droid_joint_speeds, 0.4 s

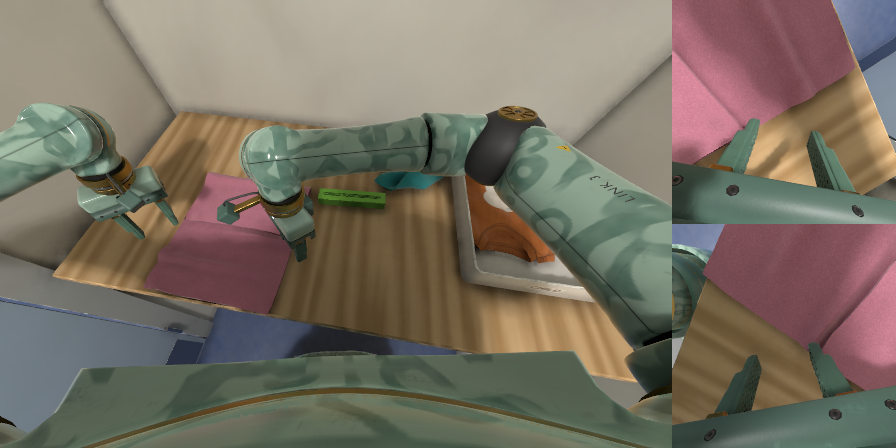R joints 87 1 -93 95 116 -104 4, 371 78 50, -12 3 -99, 83 55 -9, 54. L joints 66 68 -64 110 119 -117 -68, 422 367 51, -14 3 -99, -55 83 10, 54. Torso joints 267. Base. Camera 163 -2 485, 50 -2 -87, -3 -100 0

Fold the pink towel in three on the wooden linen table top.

[-0.06, -0.10, -0.01, 0.17, -0.18, 0.15, 0.19, 0.56, -0.17, 0.27, 0.06, 0.28, 0.04, 0.27, -0.11, 0.56, 0.000, 0.000, 0.000, 0.000]
